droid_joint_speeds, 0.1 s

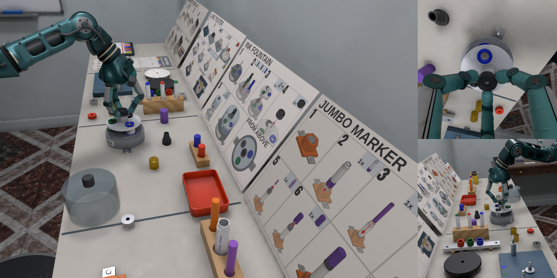R joints -19 11 96 -20 -73 -149, 488 102 943, -1 0 -100, -98 22 1, 30, tips 0 -24 150, 20 12 151, -19 11 150. Torso joints 825. Camera 447 -706 1361, 31 78 -55, 94 -34 4

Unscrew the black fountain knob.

[-0.18, 0.37, -0.51, -0.82, -1.03, 1.90, 0.78, 0.000, 0.000, 0.000, 0.019, 0.005, 0.011, -0.019, 0.005, 0.012, 0.000]
